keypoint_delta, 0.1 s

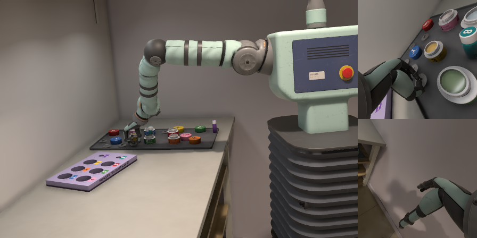R 569 381 1794, 0 100 0, -7 0 100, 81, tips 13 -10 103, 18 89 104, 3 90 105. L -233 531 1676, 0 100 -1, 94 -1 -35, 0, tips 15 -31 90, 16 -44 90, 6 -36 59. Base. Camera 544, -2 25 97, 100 8 0

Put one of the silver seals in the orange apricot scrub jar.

R501500500499500500499500500t500500500m500500500 L520470501499499500499499501t500496499i500503499m500500497 B500500500
